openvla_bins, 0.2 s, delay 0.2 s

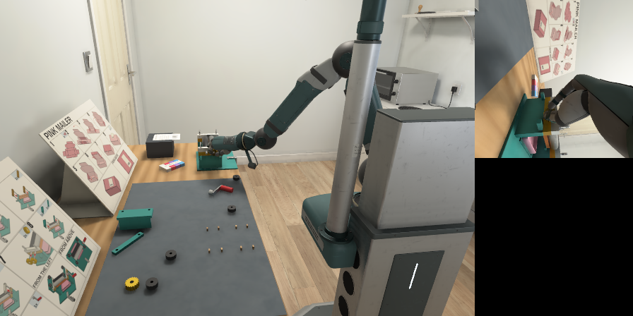R -88 -19 1180, -38 33 87, -91 -30 -28, 0, tips 15 35 124, 16 57 126, 6 44 75. Base. Camera 527, 1 -92 -39

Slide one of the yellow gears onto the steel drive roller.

130 124 119 128 126 127 1 128 128 128 128 128 128 128 128 128 128 128 128
